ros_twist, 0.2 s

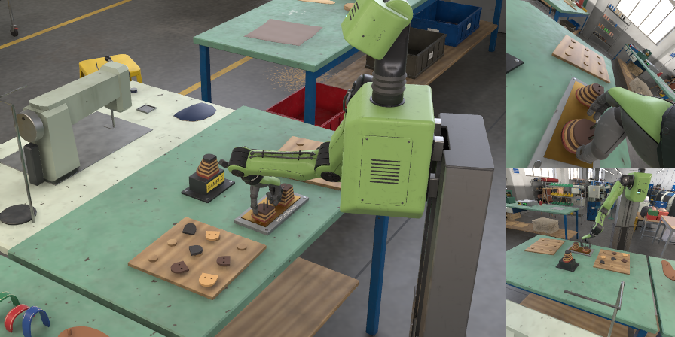R 373 -531 53, -1 2 -100, -60 -80 -1, 59, tips 15 9 124, 24 84 126, 6 84 126, -10 40 66. Base. Camera 88 1384 1283, 14 -86 -49, -99 -16 -1

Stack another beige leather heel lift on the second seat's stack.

twist: {linear: {x: 0.006, y: 0.006, z: 0.095}, angular: {x: -0.05, y: 0.06, z: 0.07}}
gripper: {position: 0.059}
thumb: {thumb_x: 0.000, thumb_y: 0.000, thumb_z: 0.000}
index: {index_x: 0.000, index_y: 0.000, index_z: 0.000}
middle: {middle_x: 0.000, middle_y: 0.000, middle_z: 0.000}
ring: {ring_x: 0.000, ring_y: 0.000, ring_z: 0.000}
cmd_vel: {linear: {x: 0.000, y: 0.000}, angular: {z: 0.00}}
